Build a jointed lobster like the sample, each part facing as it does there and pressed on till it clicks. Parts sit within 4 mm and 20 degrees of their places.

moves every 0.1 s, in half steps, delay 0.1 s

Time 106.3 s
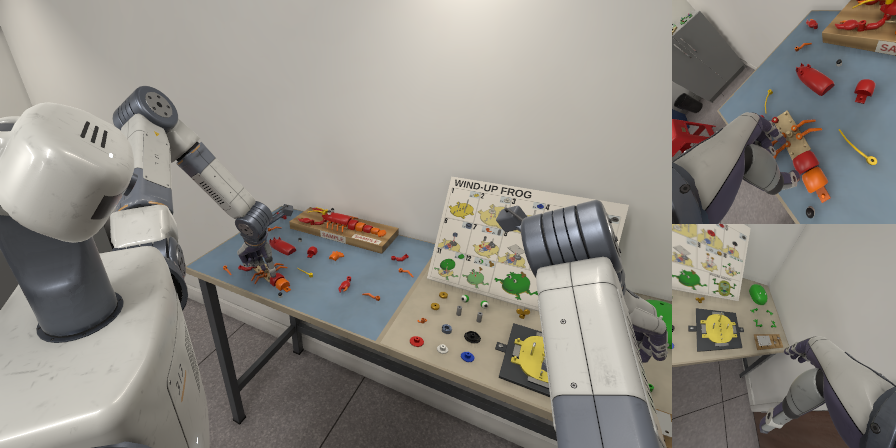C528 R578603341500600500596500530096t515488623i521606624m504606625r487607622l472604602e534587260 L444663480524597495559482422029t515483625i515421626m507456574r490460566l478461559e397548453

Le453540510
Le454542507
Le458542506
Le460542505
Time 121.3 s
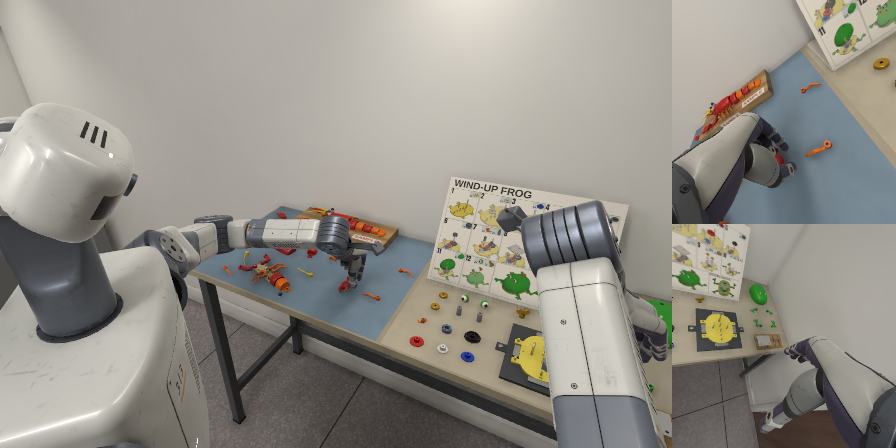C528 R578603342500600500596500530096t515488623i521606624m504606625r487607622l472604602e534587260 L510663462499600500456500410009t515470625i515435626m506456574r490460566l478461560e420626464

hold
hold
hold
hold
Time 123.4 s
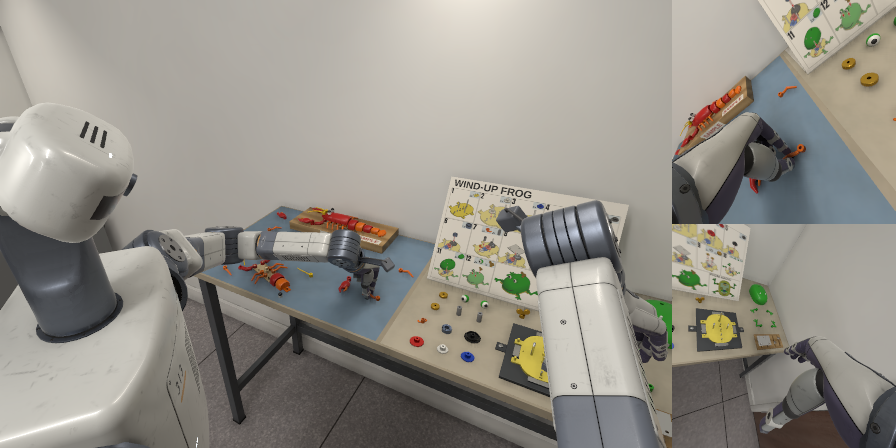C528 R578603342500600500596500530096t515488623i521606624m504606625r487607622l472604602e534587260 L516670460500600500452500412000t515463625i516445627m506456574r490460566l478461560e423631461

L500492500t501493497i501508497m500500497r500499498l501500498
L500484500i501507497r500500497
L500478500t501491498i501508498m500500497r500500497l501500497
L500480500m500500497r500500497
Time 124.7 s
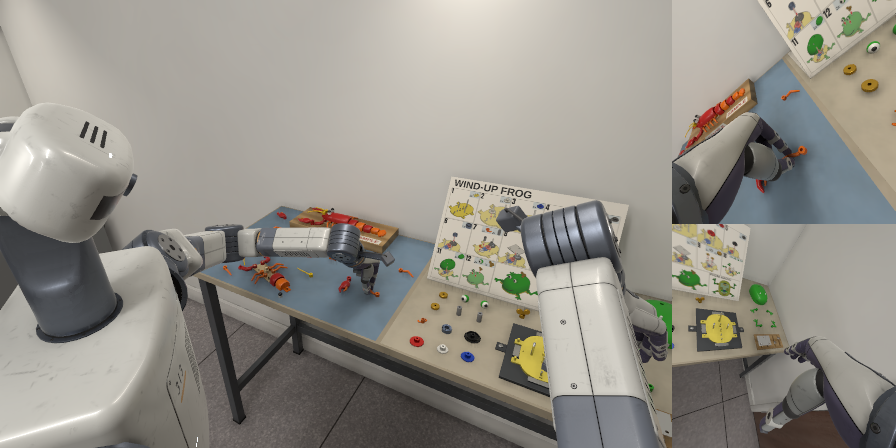C528 R578603342500600500596500530096t515488623i521606624m504606625r487607622l472604602e534587260 L515667460500600500452500412000t515462625i517446626m507456566r490459559l478460554e424630462

hold
hold
L484486511500512500500
L464474521500528500500
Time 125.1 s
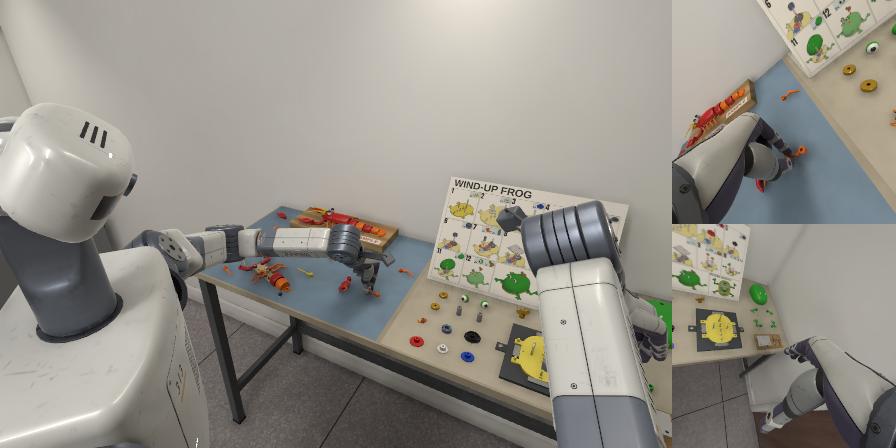C528 R578603342500600500596500530096t515488623i521606624m504606625r487607622l472604602e534587260 L516667459500600500452500412000t515462625i517446626m507456566r490459559l478460554e423629462

L435474540500548500500
L414486548500564500500
L407494552500574500500
L410496547498576501500
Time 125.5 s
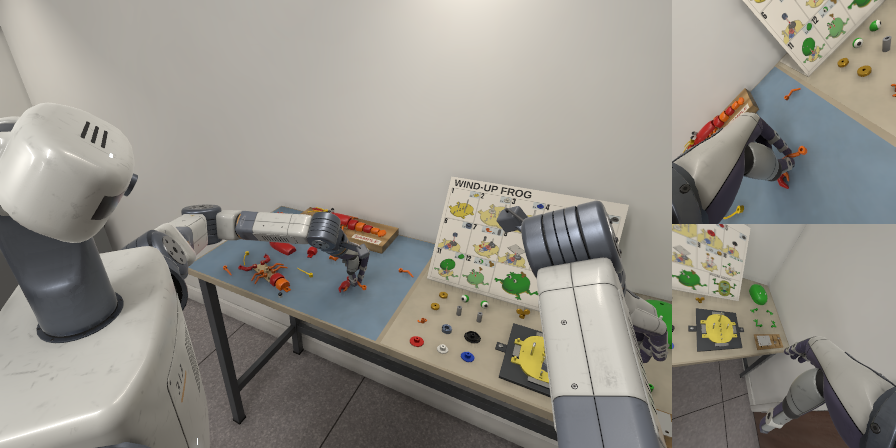C528 R578603342500600500596500530096t515488623i521606624m504606625r487607622l472604602e534587260 L503663467500600500426500432000t515462625i517446626m507456566r490459559l478460554e400604467

L422496541498564499500t502491498e442314479
L437496535498548499500e470364475
L450498529498538499500e489406478
L454500528500534500500
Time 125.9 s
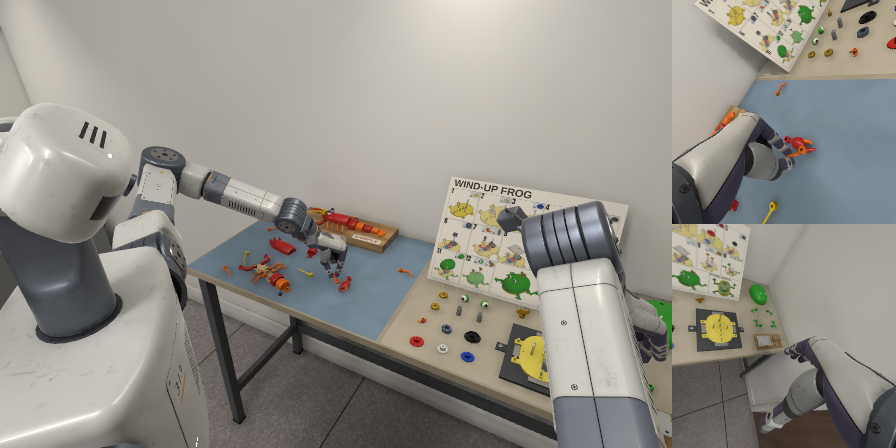C528 R578603341500600500596500530096t515488623i521606624m504606625r487607622l472604602e534587260 L490662474500600499406499466000t515462625i517446626m507456566r490459559l478460554e393575464

L456500529500534500500
L455500530502536499500
L455500530499538498500
L451500527499540498500
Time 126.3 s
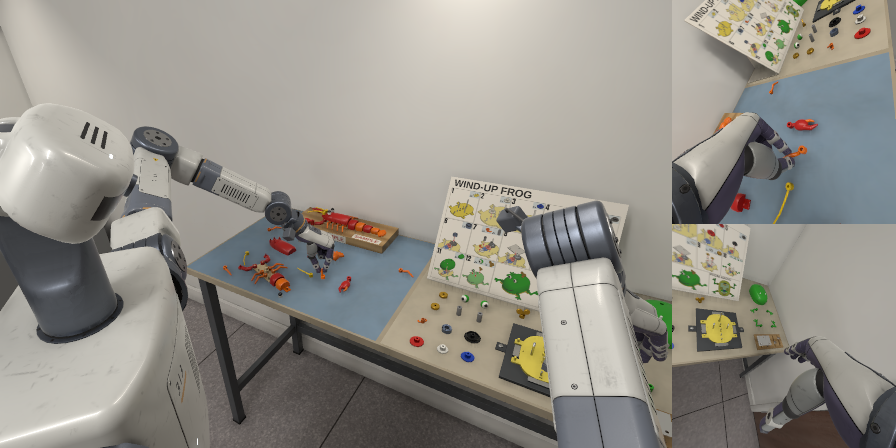C528 R578603341500600500596500530096t515488623i521606624m504606625r487607622l472604602e534587260 L481662480500600500401500488000t515462625i517446626m507456566r490459559l478460554e388572461

L451500527498540501500
L439502532501550502500
L424502541500564500500
L411500551499574498500
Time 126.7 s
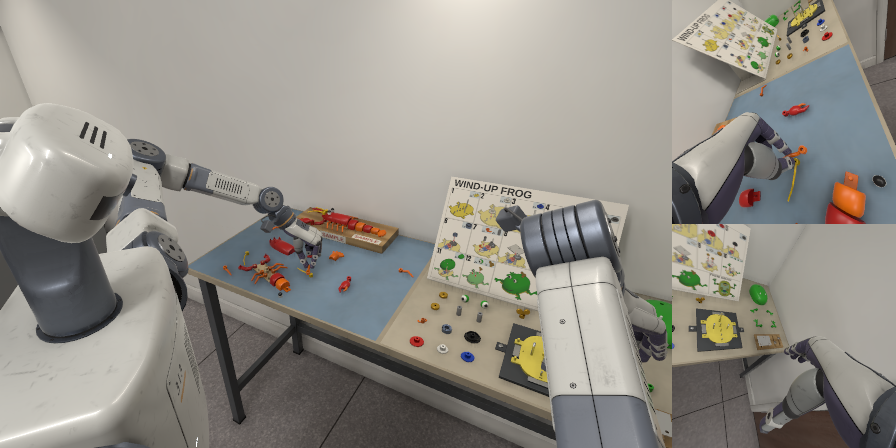C528 R578603342500600500596500530096t515488623i521606624m504606625r487607622l472604602e534587260 L471662486499600500401499516000t515462625i517446626m507456566r490459559l478460554e382578460

L404500555499580498500
L405502555500576500500t503491497
L416506547500570500500
L432514538501556502500
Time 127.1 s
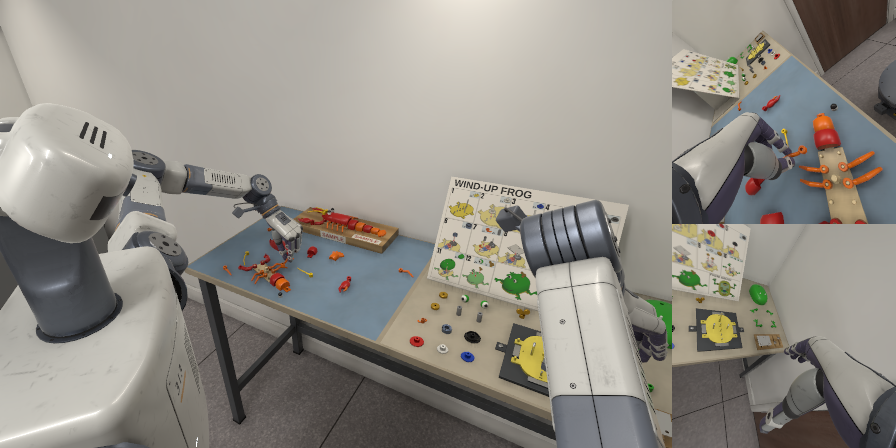C528 R578603342500600500596500530096t515488623i521606624m504606625r487607622l472604602e534587260 L453662496501600499421501561000t516462625i517445626m507456566r490459559l478460554e384584462

L450524527501542502500
L468524518501526502500
hold
L496506501
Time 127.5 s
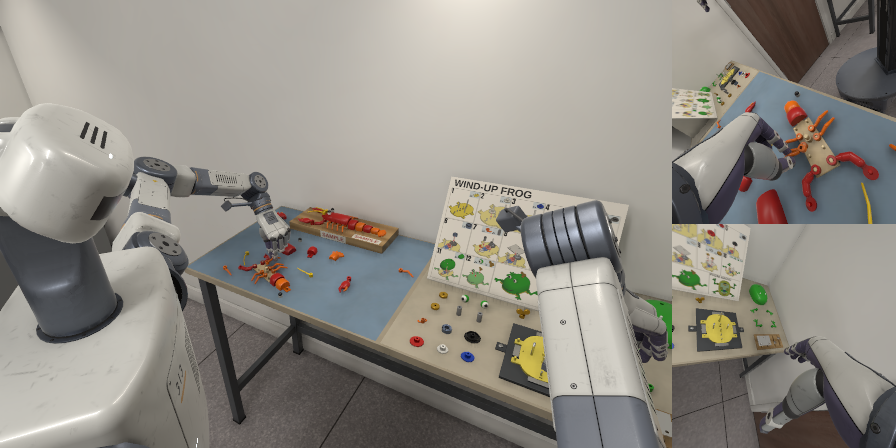C528 R578603342500600500596500530096t515488623i521606624m504606625r487607622l472604602e534587260 L445666501501600499439501579000t516462625i517445626m507456566r490459559l478460554e388588464

hold
L500500500501500502500
hold
hold
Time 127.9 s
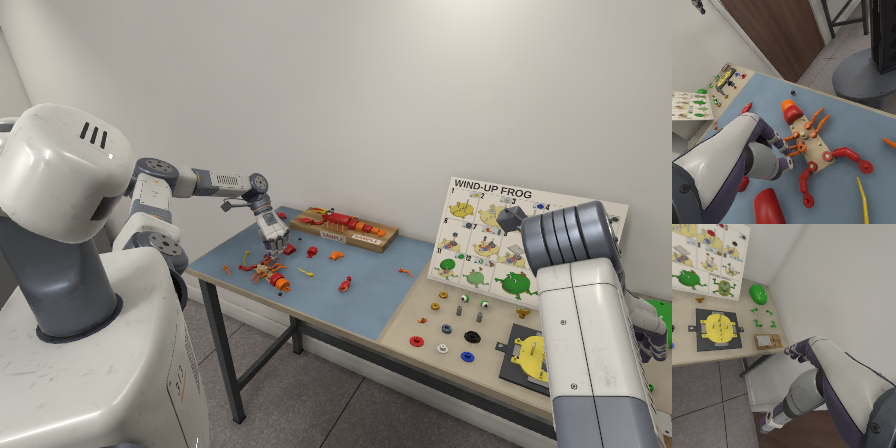C528 R578603342500600500596500530096t515488623i521606624m504606625r487607622l472604602e534587260 L444666501500600499439501579000t516462625i517445626m507456566r490459559l478460554e388588464

L501502504500512500500
L504504505500522500500
L504504505500520500500
L502504501
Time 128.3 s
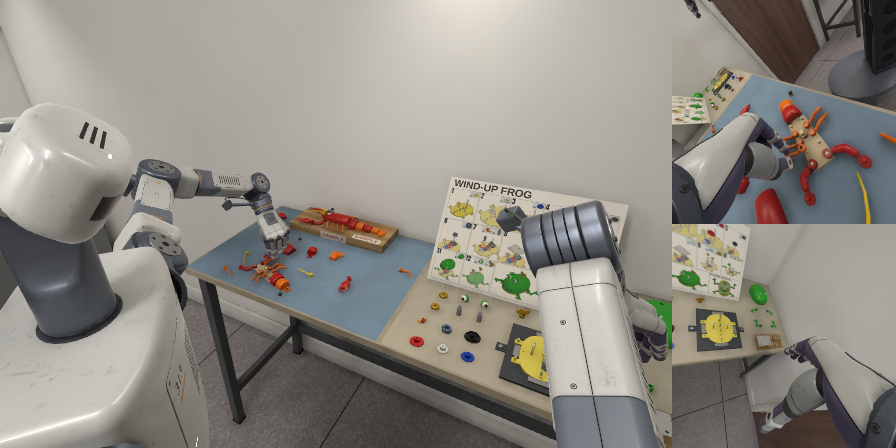C528 R578603342500600500596500530096t515488623i521606624m504606625r487607622l472604602e534587260 L445667502500600499446501584000t516462625i517445626m507456566r490459559l478460554e390591465

L500504500
L499506498
hold
L498504501
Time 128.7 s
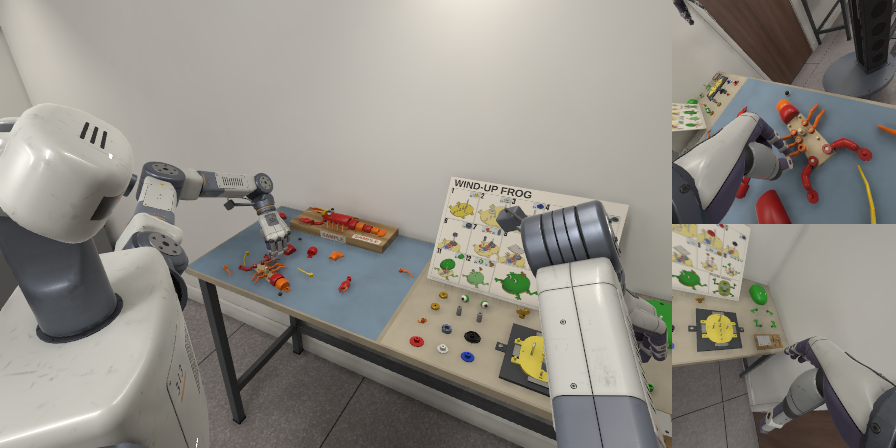C528 R578603342500600500596500530096t515488623i521606624m504606625r487607622l472604602e534587260 L445668502500600499447500585000t516462625i517445626m507456566r490459559l478460554e391591465

L498504501
L498504499
Lt500492497
L500502500
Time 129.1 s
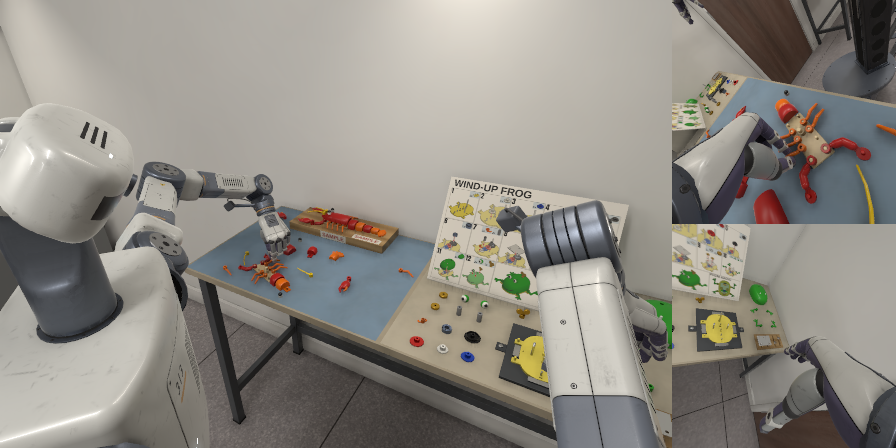C528 R578603342500600500596500530096t515488623i521606624m504606625r487607622l472604602e534587260 L445668502500600499447501585000t517462625i517445626m507456566r490459559l478460554e391591465

hold
hold
hold
Lt501493498i500506498
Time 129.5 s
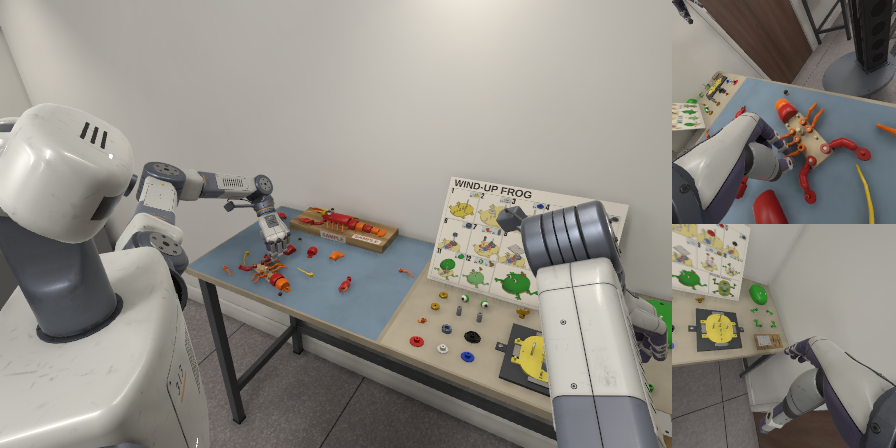C528 R578603342500600500596500530096t515488623i521606624m504606625r487607622l472604602e534587260 L445668502500600499447501585000t516462625i517446626m507456566r490459559l478460554e391591465

Lt500498499i500502499
Lt500501500i500499500
Lt500503500i500497500
Lt500505500i500495500
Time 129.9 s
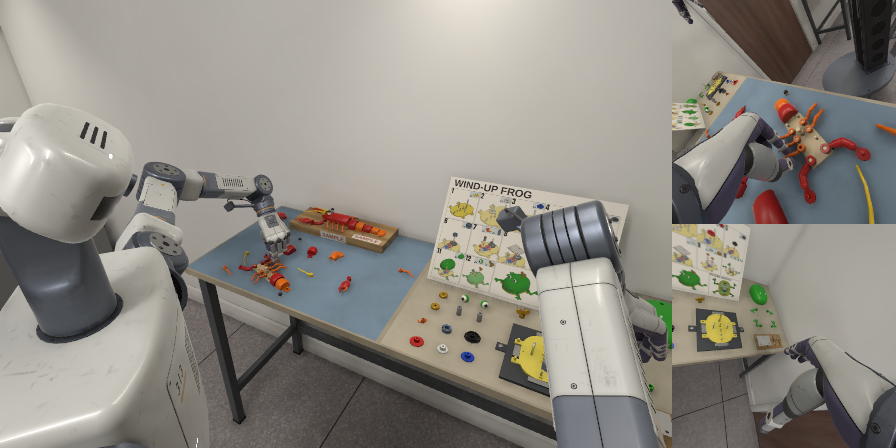C528 R578603342500600500596500530096t515488623i521606624m504606625r487607622l472604602e534587260 L445668502500600499447501585000t516463625i517444626m507456566r490459559l478460554e391591465

hold
Lt500501500i500496500m500500502r500500502l500500502
hold
Li499498500
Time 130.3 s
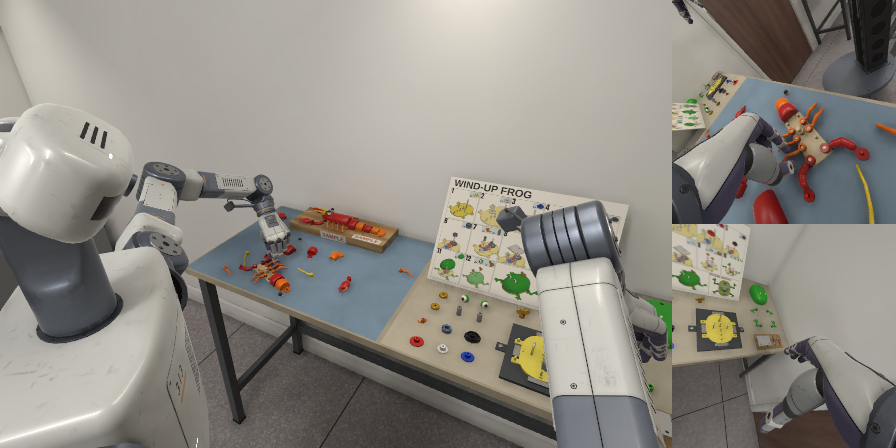C528 R578603342500600500596500530096t515488623i521606624m504606625r487607622l472604602e534587260 L445668502500600499447501585004t516467625i517440626m507456567r490459560l478460554e391591465

Li499498500
L500498500
L501494502i500499500
L501486502t500502500i500499500m500500502r500501501l500501501
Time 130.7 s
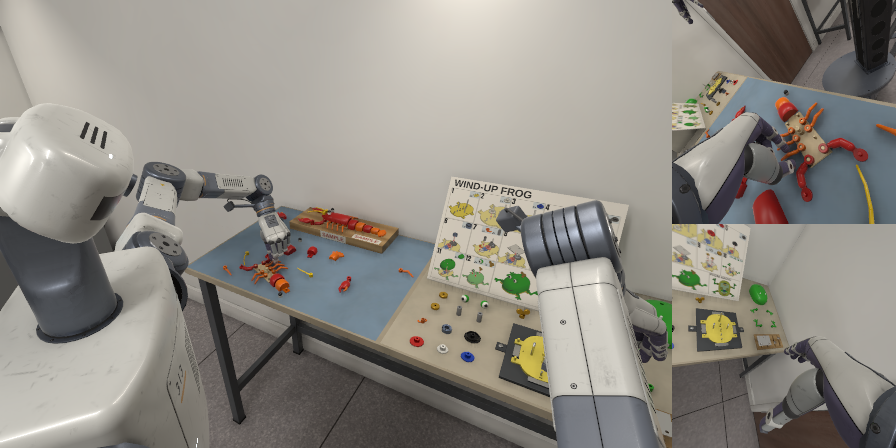C528 R578603342500600500596500530096t515488623i521606624m504606625r487607622l472604602e534587260 L445668502500600499447501585004t516466625i516438626m507456568r490459561l478460555e391591465

L500482500m500501503r500501503l500500502
L498482499t499502500m499501503r500501503
L487488500501500510500m499500502l501500502
L477494498502500520500i500501500m500500502r500500502
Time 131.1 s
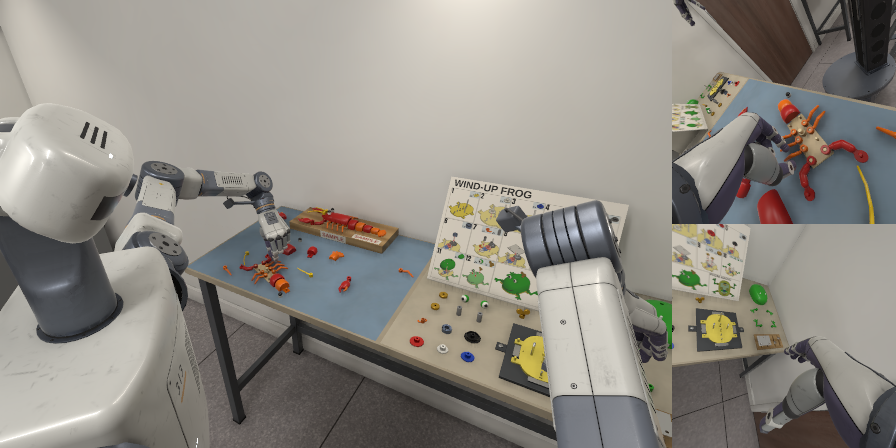C528 R578603342500600500596500530096t515488623i521606624m504606625r487607622l472604602e534587260 L444665502500600499448500585006t515468625i516438626m506457571r490460564l478460557e390590465

L470500496502498529500m500500502r500500502
L469502494502498529500m500500502l500500501
L479500498501498518500
L489500499500500508500l500501501
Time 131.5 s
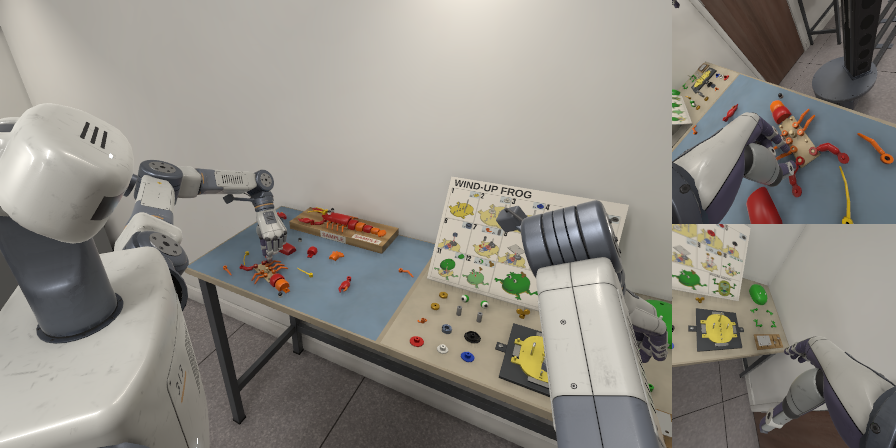C528 R578603342500600500596500530096t515488623i521606624m504606625r487607622l472604602e534587260 L438665501483599501447490585005t515468625i516439626m506457574r490460566l479460559e390589465

hold
hold
hold
L503500497
L507502496498500501500
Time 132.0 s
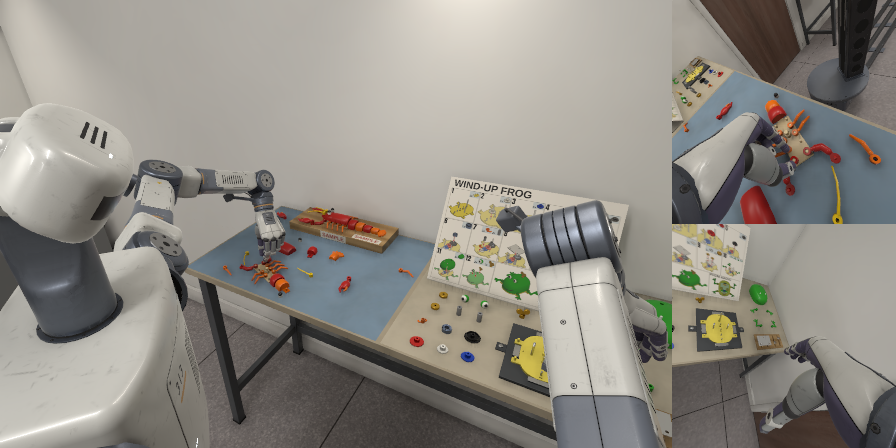C528 R578603342500600500596500530096t515488623i521606624m504606625r487607622l472604602e534587260 L438665501481598501448489585005t515468625i516439626m506457574r490460566l479461559e390589465

L505510496
L504520499
L500524500
L500522500
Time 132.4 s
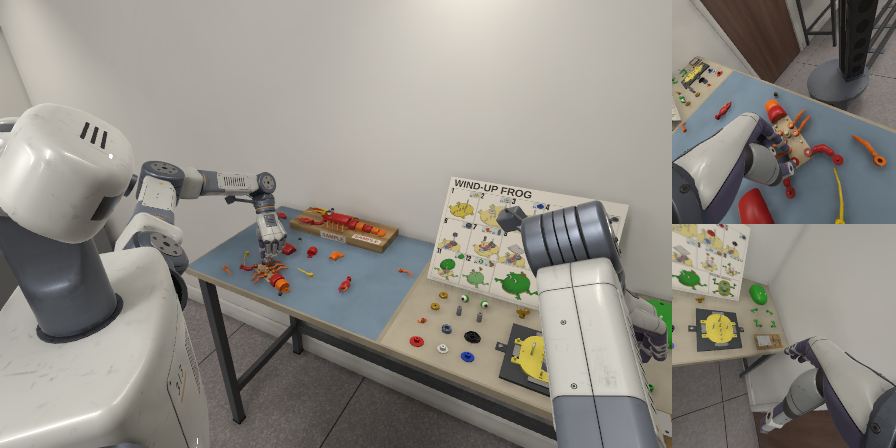C528 R578603342500600500596500530096t515488623i521606624m504606625r487607622l472604602e534587260 L439667501481598500448490585005t515468625i516440626m506457574r490460566l479461559e391591465

L498518501i499499500
hold
Li499496501
Li499495501
hold
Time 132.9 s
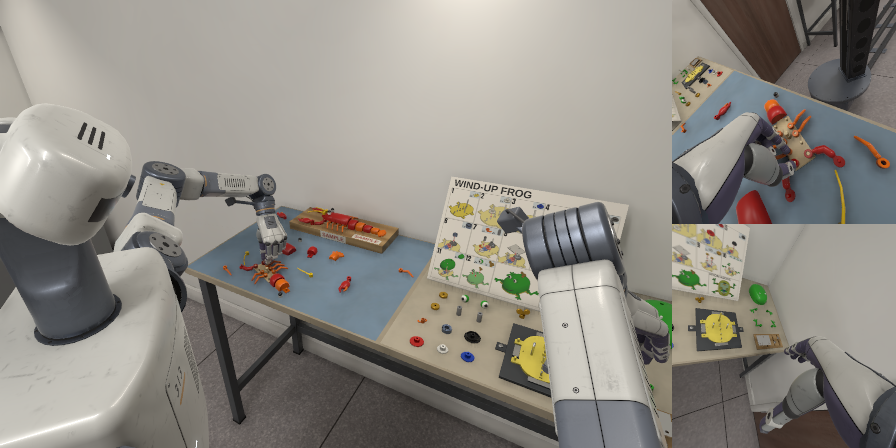C528 R578603341500600500596500530096t515488623i521606624m504606625r487607622l472604602e534587260 L439668500482598500448491585004t515468625i516441625m506457574r490460566l479461559e391591465

L497510505i498494501
L497500505
L497488505i498494502
L499478502
L516474497502494499500t500502500i499495500
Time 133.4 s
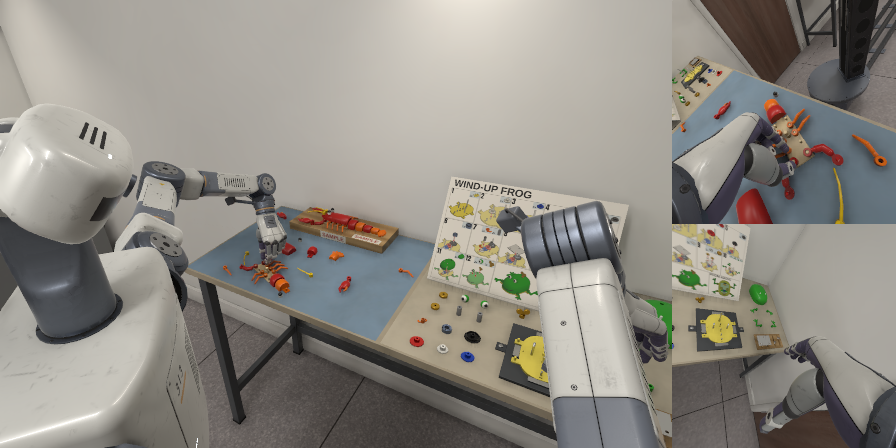C528 R578603342500600500596500530096t515488623i521606624m504606625r487607622l472604602e534587260 L438667501481598500448490585007t515468625i515436626m506457574r490460566l479461559e390590465

L542478494501480498500i500499499
L577486494501462496500i500501499
L608492492500446494500
L630496489500436494500
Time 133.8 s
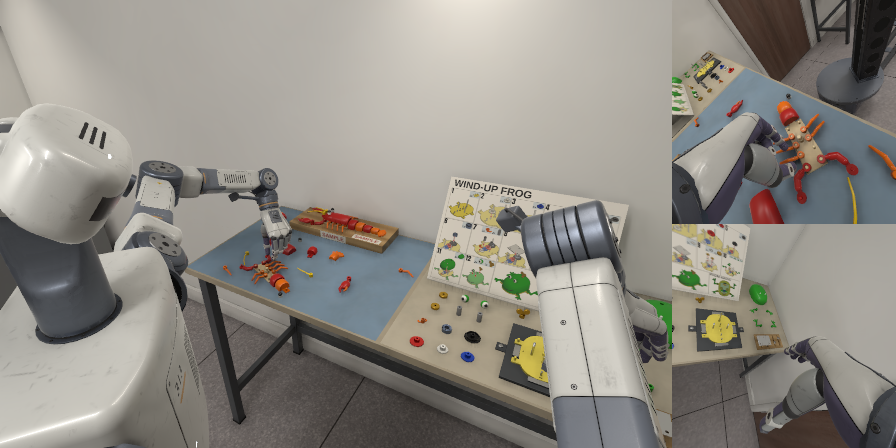C528 R578602341500600500596500530096t515488623i521606624m504606625r487607622l472604602e534587260 L448663500483599498435490575009t515470625i515435625m506457574r490460566l479461559e391591465

L640498486502432493500
L644500487504428493500
L646500487506426492500
L644500487507426494500
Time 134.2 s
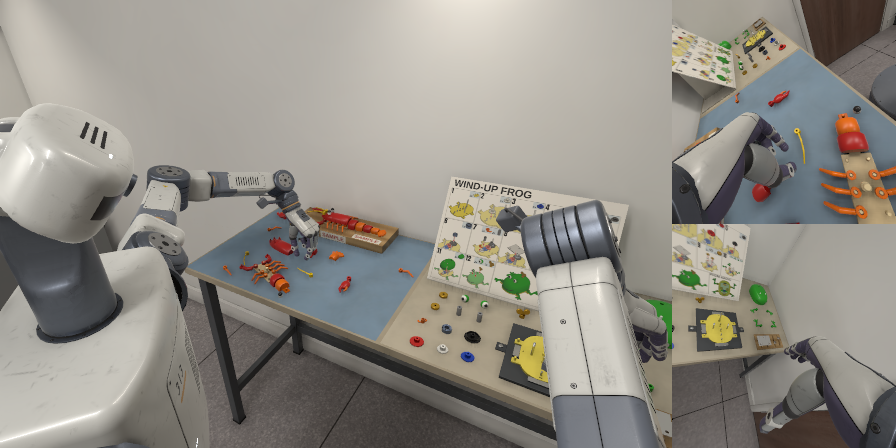C528 R578603342500600500596500530096t515488623i521606624m504606625r487607622l472604602e534587260 L474663497489599493408493539009t515470625i515436625m506457574r490460566l479461559e396595467

L646500485507428494500
L646500485507428494500
L646500485509428495500e574540510
L647500484509426495500e594540508
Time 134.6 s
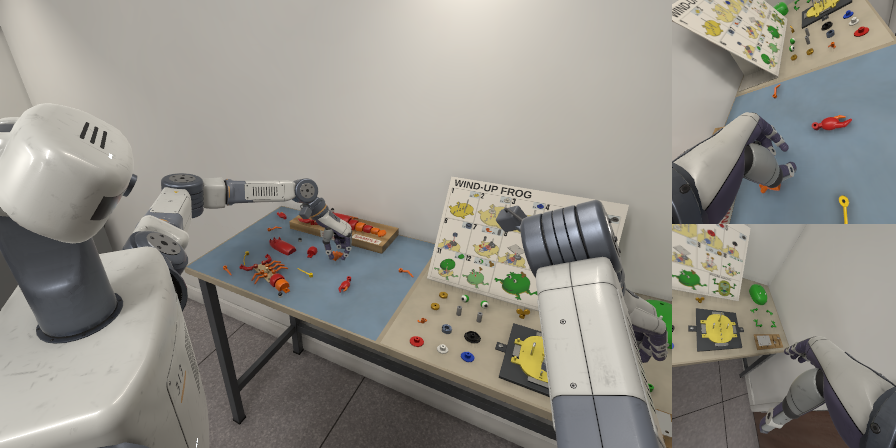C528 R578603342500600500596500530096t515488623i521606624m504606625r487607622l472604602e534587260 L501663494495600492400495493009t515470625i515436625m506457574r490460566l479461559e406602469

L647498484510428497500
L639500485510432497500
L626502488510438499500
L602504491508448500500
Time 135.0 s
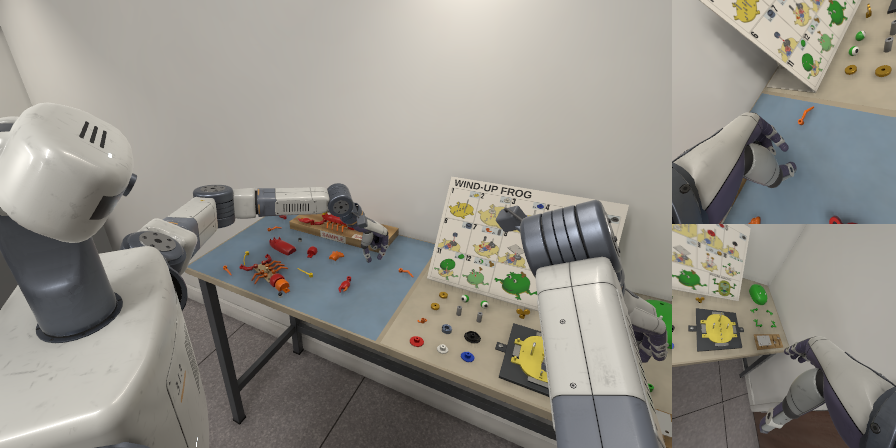C528 R578603342500600500596500530096t515488623i521606624m504606625r487607622l472604602e534587260 L528663491500600496413498450009t515470625i515436625m506457574r490460566l479461559e428610468

L579504494506460500500
L551504496506474500500
L524502497504486501500
hold
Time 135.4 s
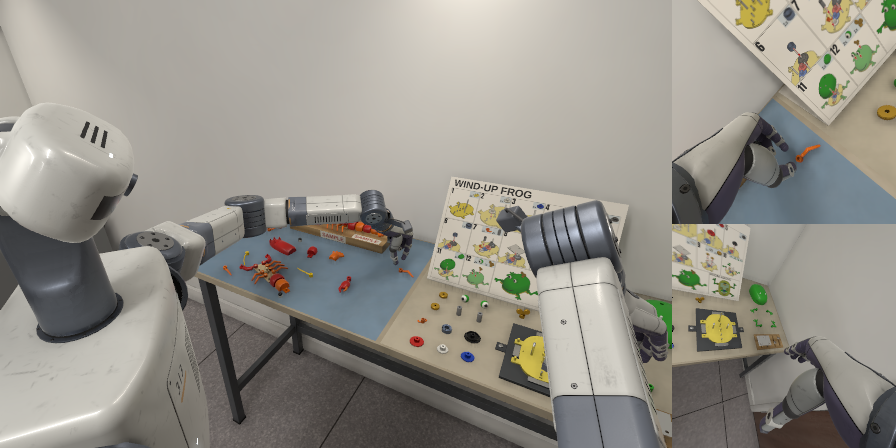C528 R578603342500600500596500530096t515488623i521606624m504606625r487607622l472604602e534587260 L542663489500600499428500431009t515470625i515436625m506457574r490460566l479461559e441613464

hold
L500500500
L502502499
L513512488
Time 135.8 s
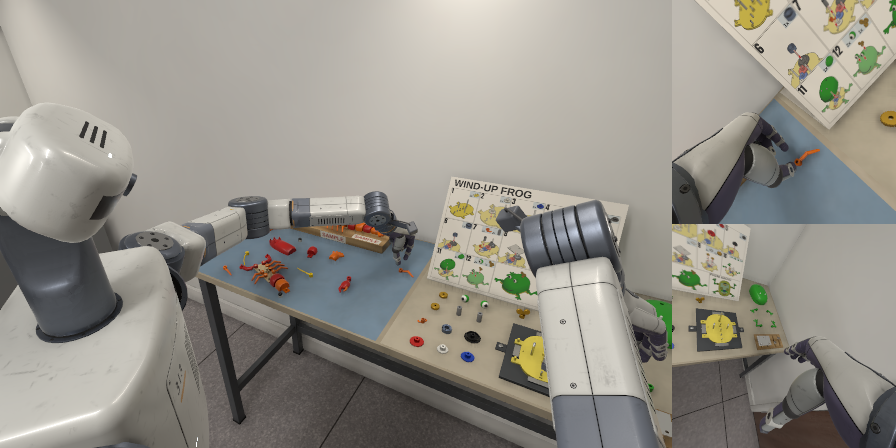C528 R578603342500600500596500530096t515488623i521606624m504606625r487607622l472604602e534587260 L542664489500600500429500430009t515470625i515436625m506457574r490460566l479461559e441613464

L521522479
L522530477
L516528483
L508524491
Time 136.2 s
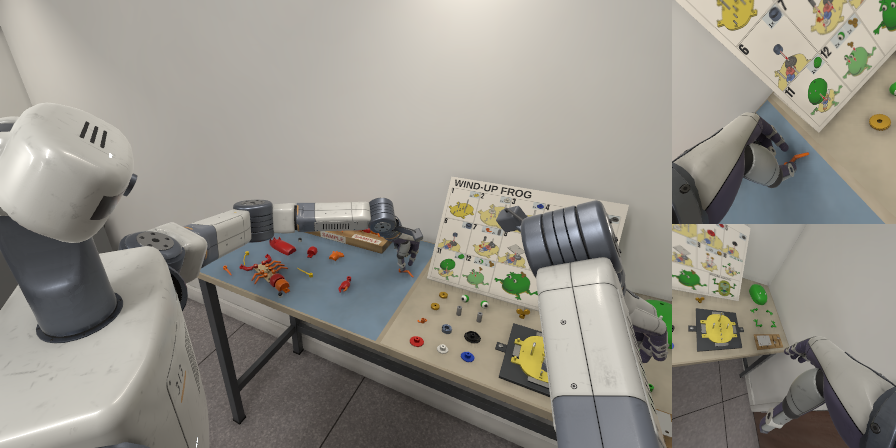C528 R578603342500600500596500530096t515488623i521606624m504606625r487607622l472604602e534587260 L546668486500600500429500430009t515470625i515436625m506457574r490460566l479461559e445615462

L503518497
L500512500
hold
hold
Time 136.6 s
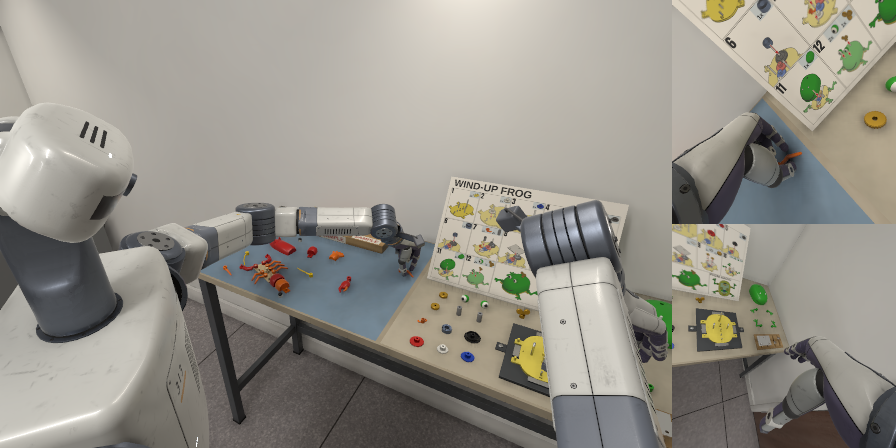C528 R578603342500600500596500530096t515488623i521606624m504606625r487607622l472604602e534587260 L546671485500600500429500430009t515470625i515436625m506457574r490460566l479461559e445616462

Lt500494500i500505500
hold
Lt500494500i501505500
Lt500494500i501506500
